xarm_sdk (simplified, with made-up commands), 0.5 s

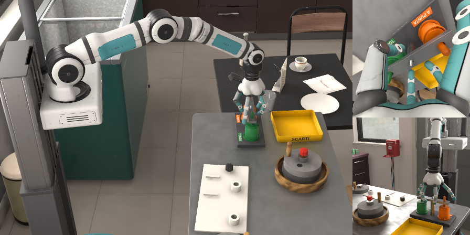R 754 154 115, 0 -1 -100, 99 -15 0, 61, tips 0 -34 146, 106 -34 134, 24 33 147, -24 33 146, -106 -34 134. Base. Camera 282 -1619 1340, 8 82 -57, 99 -12 -4
arm.set_servo_cartesian([754.0, 154.3, 115.4, 179.8, 0.3, 81.2])
arm.set_gripper_position(330)
arm.move_thumb(0.0, -34.4, 146.4)
arm.move_index(105.8, -34.0, 134.0)
arm.move_middle(24.3, 33.0, 146.8)
arm.move_ring(-24.2, 32.8, 146.3)
arm.move_little(-105.7, -34.0, 134.1)
base.move(0.0, 0.0, 0.0)

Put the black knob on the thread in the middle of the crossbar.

arm.set_servo_cartesian([727.6, 109.0, 173.0, 179.9, 0.1, 87.9])
arm.set_gripper_position(260)
arm.move_thumb(0.0, -31.6, 146.5)
arm.move_index(67.0, -21.7, 146.5)
arm.move_middle(19.4, 26.5, 146.8)
arm.move_ring(-19.2, 25.9, 146.3)
arm.move_little(-67.2, -21.6, 146.6)
base.move(-0.1, -0.1, 0.0)
